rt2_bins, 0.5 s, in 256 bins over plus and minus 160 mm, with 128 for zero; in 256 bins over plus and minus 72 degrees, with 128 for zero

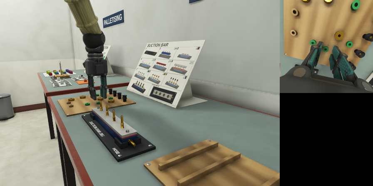R 729 55 829, 0 0 -100, 100 -9 0, 32. Camera 422 -679 1019, 57 79 -24, 81 -59 -2

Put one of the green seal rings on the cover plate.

0 127 127 117 128 128 128 183
